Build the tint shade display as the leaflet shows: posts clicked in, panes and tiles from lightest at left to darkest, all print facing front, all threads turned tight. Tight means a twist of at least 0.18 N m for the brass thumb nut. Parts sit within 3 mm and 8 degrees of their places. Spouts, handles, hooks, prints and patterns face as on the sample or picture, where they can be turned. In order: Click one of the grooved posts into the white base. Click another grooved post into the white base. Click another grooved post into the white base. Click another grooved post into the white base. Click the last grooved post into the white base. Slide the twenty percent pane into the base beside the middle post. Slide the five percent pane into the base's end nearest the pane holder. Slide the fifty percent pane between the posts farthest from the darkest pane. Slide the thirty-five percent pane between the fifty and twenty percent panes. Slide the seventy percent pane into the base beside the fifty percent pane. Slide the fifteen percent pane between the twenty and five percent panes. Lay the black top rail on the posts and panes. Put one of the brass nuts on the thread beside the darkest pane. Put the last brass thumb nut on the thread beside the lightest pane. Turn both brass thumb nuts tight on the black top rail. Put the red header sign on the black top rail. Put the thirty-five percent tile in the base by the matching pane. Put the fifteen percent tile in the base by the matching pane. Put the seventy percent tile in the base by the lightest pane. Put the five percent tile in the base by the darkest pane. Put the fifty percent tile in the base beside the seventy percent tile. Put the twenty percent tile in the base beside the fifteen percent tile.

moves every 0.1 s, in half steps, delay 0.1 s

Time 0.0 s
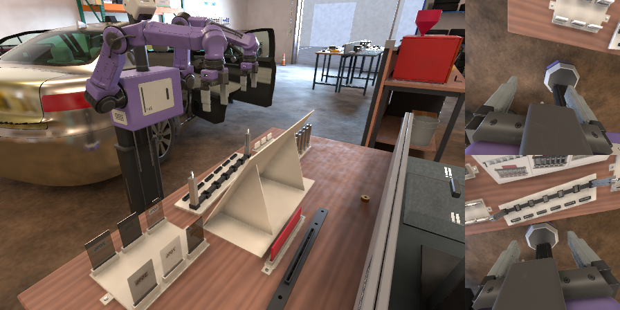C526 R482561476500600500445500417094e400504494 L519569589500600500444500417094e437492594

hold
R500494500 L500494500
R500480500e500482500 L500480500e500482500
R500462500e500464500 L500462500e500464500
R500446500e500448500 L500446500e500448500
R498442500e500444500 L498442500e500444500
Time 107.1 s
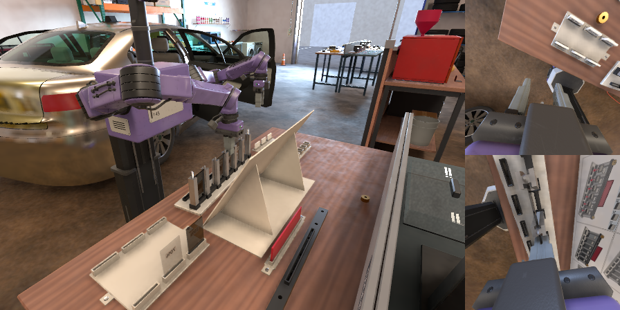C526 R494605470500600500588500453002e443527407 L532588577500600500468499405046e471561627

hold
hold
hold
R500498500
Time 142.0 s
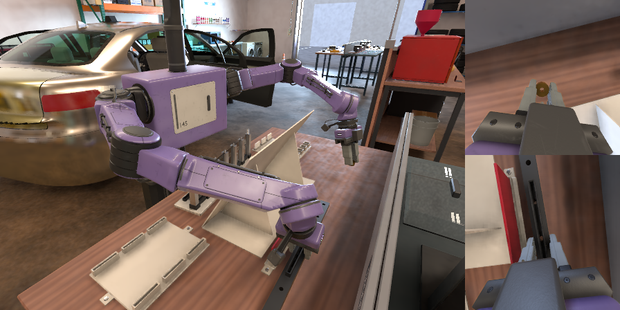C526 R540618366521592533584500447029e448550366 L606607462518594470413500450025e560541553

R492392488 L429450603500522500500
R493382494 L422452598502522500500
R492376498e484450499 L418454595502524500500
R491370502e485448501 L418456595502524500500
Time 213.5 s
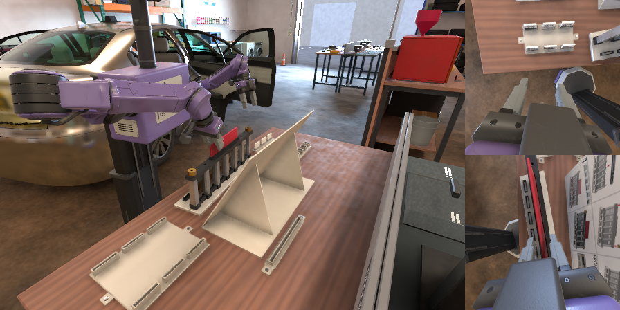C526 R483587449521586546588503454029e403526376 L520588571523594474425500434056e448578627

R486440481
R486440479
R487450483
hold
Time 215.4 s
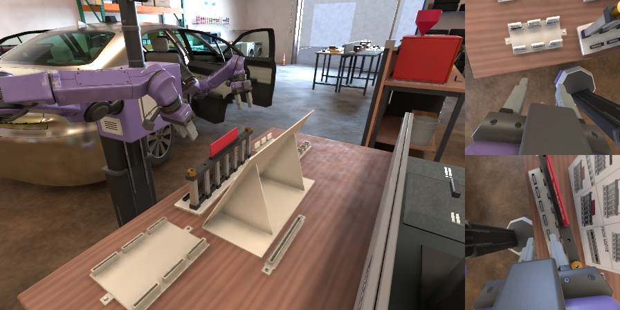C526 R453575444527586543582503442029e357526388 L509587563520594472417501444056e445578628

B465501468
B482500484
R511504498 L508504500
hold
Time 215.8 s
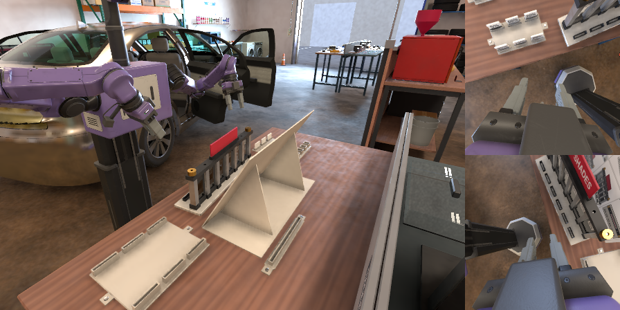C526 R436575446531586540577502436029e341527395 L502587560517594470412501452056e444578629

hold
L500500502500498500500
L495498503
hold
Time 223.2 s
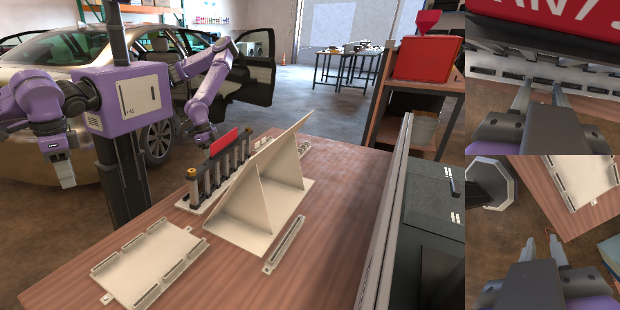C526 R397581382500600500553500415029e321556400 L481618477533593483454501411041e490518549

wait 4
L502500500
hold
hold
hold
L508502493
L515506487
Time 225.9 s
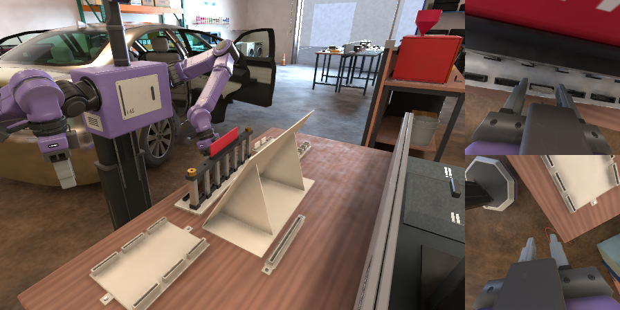C526 R397581382500600500553500415029e321556400 L484624475533593483454501411056e491521546

L502476502e501492516
L508454512e499480534
L516436528e497468559
L533428556500502500500e500464596
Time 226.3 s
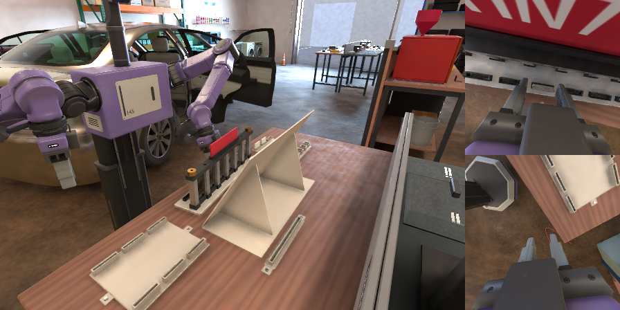C526 R397581382500600500554500416029e321556400 L484619476533593483454501411056e491520549

L545432583e501474627
L557440604500504500500e498490653
L562448612500504500500e491506666
L565460616500504500500e480524668
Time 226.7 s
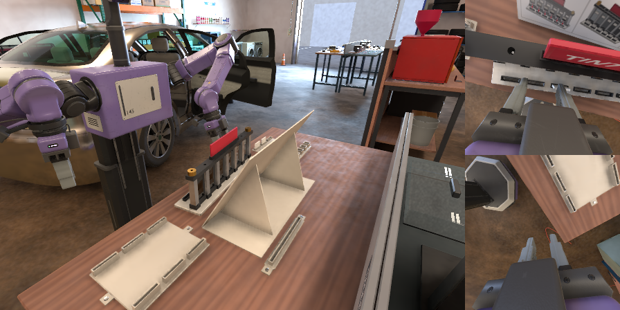C526 R397581382500600500553500416029e321556400 L493607492533593482452500412056e490516574

L564472618502504500500e472546668
L566486621502504500500
L568496621502504500500
L572502622502504500500
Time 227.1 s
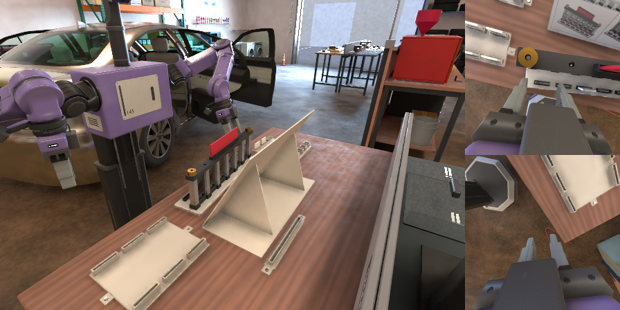C526 R397581382500600500553500416029e321556400 L503603512532593481450500414056e484525602

L574506620
L580516612502504500500
L586530603502504500500
L595542590502504500500
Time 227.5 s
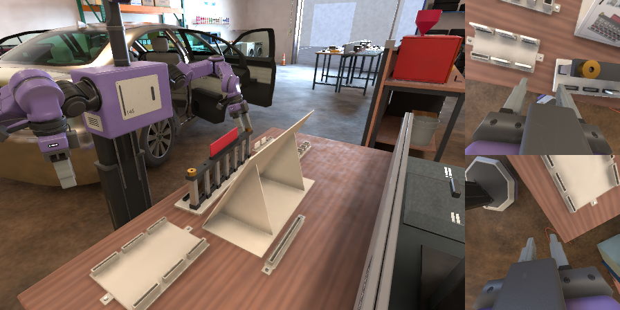C526 R397581382500600500553500416029e321556400 L514604528531593480448499415056e475542618

L599552581502504500500
L595552570502504498500
L585548559
L566536545
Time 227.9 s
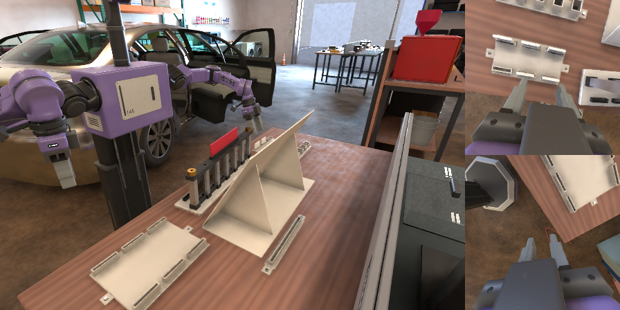C526 R398581382500600500553500415029e321556400 L529612541530593479445499416056e468555624

L547524531502502498500
L527512518
hold
L503502503
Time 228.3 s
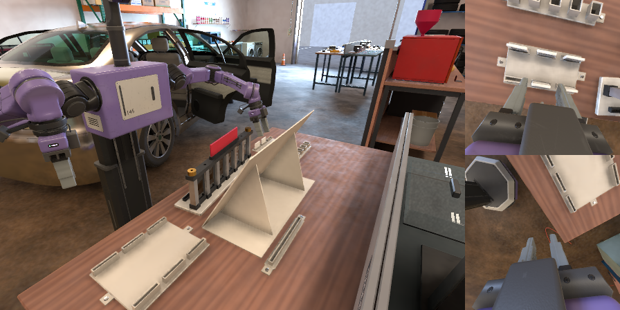C526 R398581382500600500553500416029e321556400 L537616546531593480444500417056e469554623

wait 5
L498500500
hold
hold
hold
L500508500
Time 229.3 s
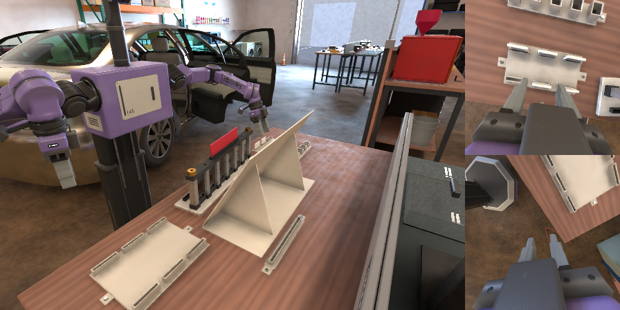C526 R397581382500600500553500416029e321556400 L537616546531593480444500417056e469554623

L500518500
L500534500
L500542498
L500542498
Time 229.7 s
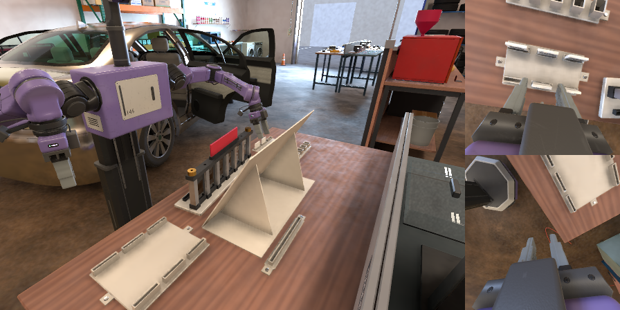C526 R397581382500600500553500416029e321556400 L537619546531593480444500417056e469554623

L500534498
hold
hold
hold
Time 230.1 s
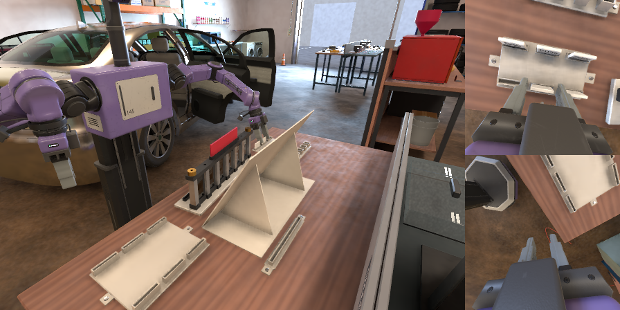C526 R398581382500600500553500416029e321556400 L537624546531593480444501417056e471551622

hold
L500500500498500500460
L500500500500500500460
L500500500500500500460
L500500500500500500490
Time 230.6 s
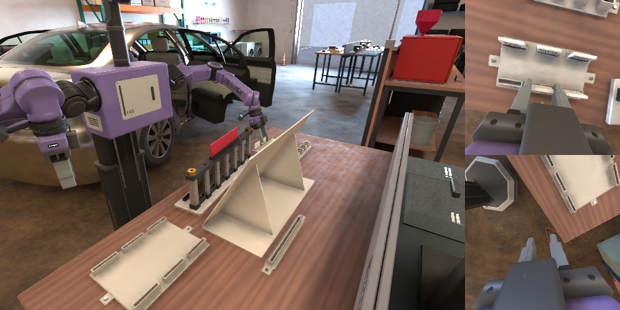C526 R397581382500600500553500415029e321556400 L537625546531593480444500417041e471551622

L500494500500500500490
L500484500500500500490
L500470500
L500454500
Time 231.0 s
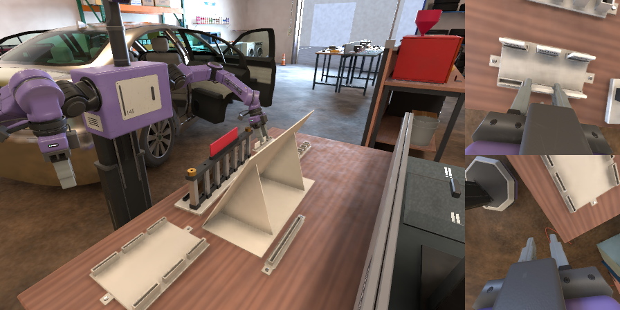C526 R398581382500600500553500416029e321556400 L537622546531593480444500417041e471552622

L496442499
L493432496
L475438484
L450454467500498500500
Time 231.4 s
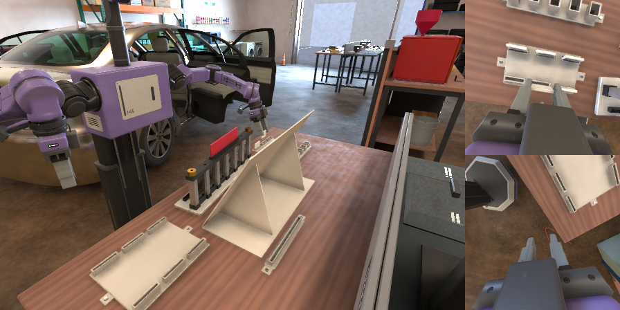C526 R397581382500600500553500415029e321556400 L536612545531593480444500417041e469555623

L424472445
L405482428
L397488416500498500500
L397492408500496502500
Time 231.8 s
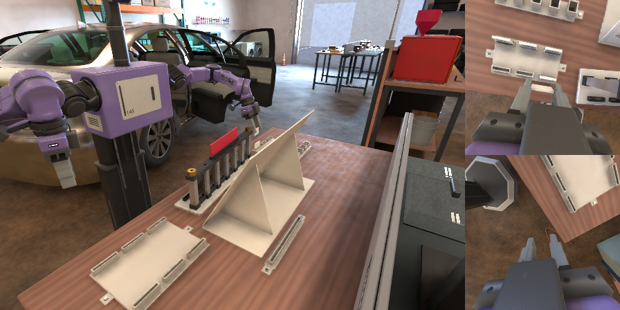C526 R397581382500600500553500416029e321556400 L524609537532593480445501416041e469553623

L401496401
L404498395498496502500e567372400
L409500390e564380375
L412502387498498500500e559396359
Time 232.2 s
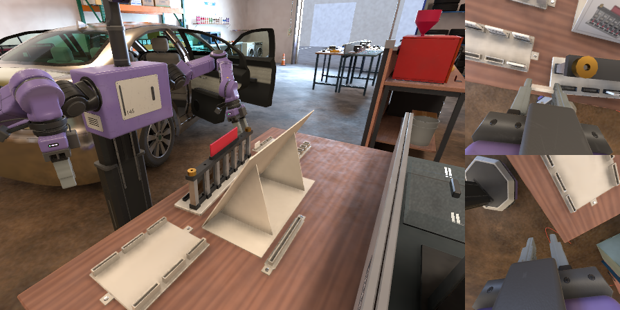C526 R398581382500600500553500416029e321556400 L507608518532593481448501415041e482530608

L414502385500498502500e548410343
L415502383e537428338
L415500383498498502500e521442337
L412500385498496502500e508454340
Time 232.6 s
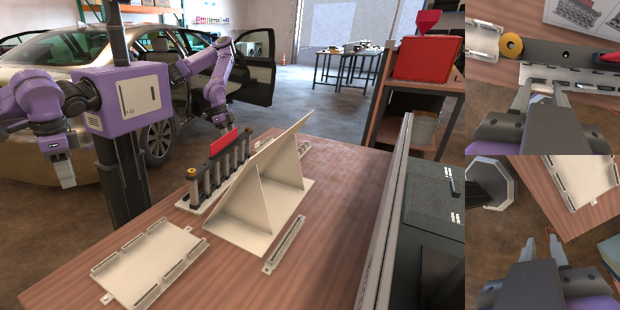C526 R398581382500600500553500415029e321556400 L493608499532593482449501414041e489516582

L414500385e495466341
L417502384498496502500e486478346
L421508381e479492350
L429514376498498502500e472504355
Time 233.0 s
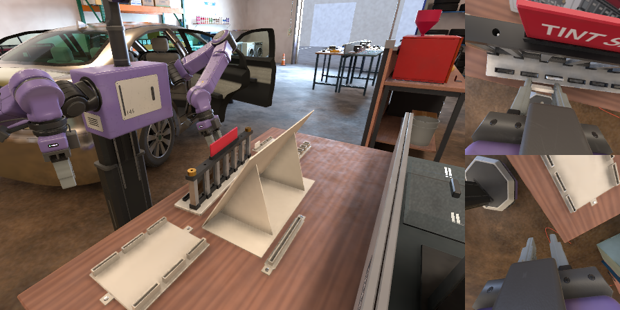C526 R397581382500600500553500416029e321556400 L481608483533593483451501413041e488512562

L435522373498498502500e467518360
L442530373498496502500e462532365
L451536379e461542377
L459538389e462548393
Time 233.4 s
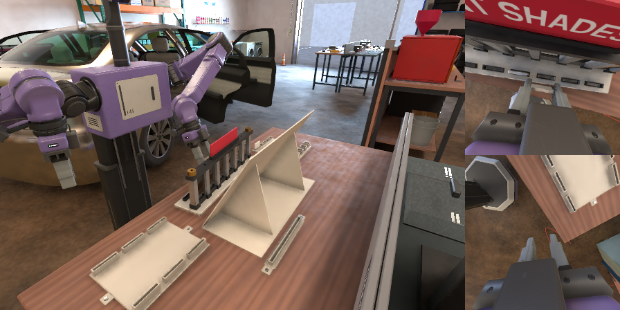C526 R397581382500600500553500415029e321556400 L471612462533593483453501412041e484514538

L471532408498498500500e468544419
L480524432
L491514457
L496506479
